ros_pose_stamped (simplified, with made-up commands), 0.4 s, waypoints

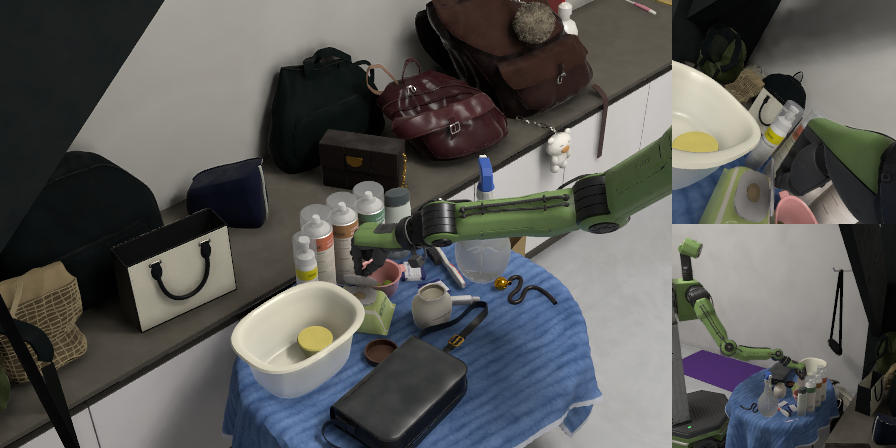R 573 -526 121, 26 -18 -95, 77 -56 32, 0, tips 14 40 125, 17 50 125, 6 44 66, -10 41 58. Camera 804 958 1363, -10 -79 -60, -99 16 -5
pose: {position: {x: 0.5725, y: -0.5257, z: 0.1213}, orientation: {x: 0.880, y: 0.448, z: 0.073, w: 0.142}}
gripper: {position: 0.0000}
thumb: {thumb_x: 0.0144, thumb_y: 0.0397, thumb_z: 0.1246}
index: {index_x: 0.0169, index_y: 0.0496, index_z: 0.1250}
middle: {middle_x: 0.0062, middle_y: 0.0437, middle_z: 0.0657}
ring: {ring_x: -0.0102, ring_y: 0.0415, ring_z: 0.0585}

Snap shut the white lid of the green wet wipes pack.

pose: {position: {x: 0.5822, y: -0.5020, z: 0.0985}, orientation: {x: 0.912, y: 0.404, z: 0.029, w: 0.067}}
thumb: {thumb_x: 0.0153, thumb_y: 0.0432, thumb_z: 0.1240}
index: {index_x: 0.0171, index_y: 0.0504, index_z: 0.1249}
middle: {middle_x: 0.0061, middle_y: 0.0435, middle_z: 0.0716}
ring: {ring_x: -0.0102, ring_y: 0.0404, ring_z: 0.0640}
